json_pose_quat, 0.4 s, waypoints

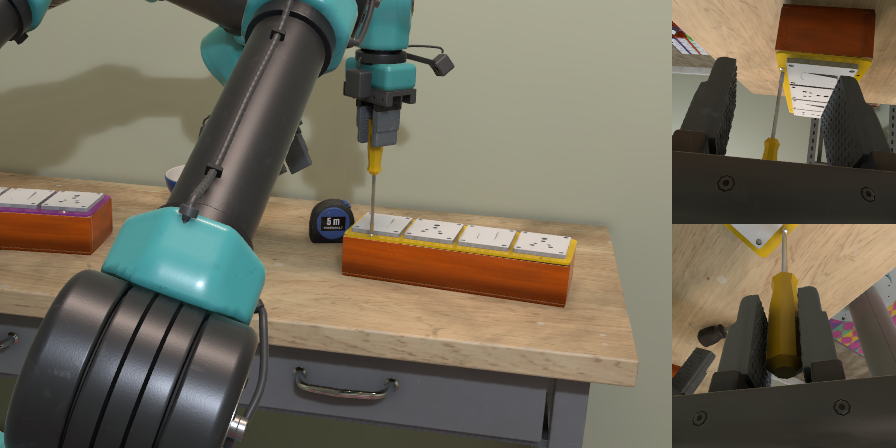R 770 19 212, 0 0 -100, -38 -93 0, 20. L 761 163 147, -4 -53 -85, 100 -2 -4, 57. Camera -400 -595 506, 82 48 -31, 51 -86 3
{"right": {"position": [0.770, 0.019, 0.212], "rotation": [0.001, 0.981, -0.193, 0.001], "gripper": 0.020}, "left": {"position": [0.761, 0.163, 0.147], "rotation": [0.179, 0.683, 0.676, -0.210], "gripper": 0.057}}

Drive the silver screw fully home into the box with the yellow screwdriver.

{"right": {"position": [0.770, 0.020, 0.210], "rotation": [0.001, 0.999, 0.037, 0.002], "gripper": 0.000}}
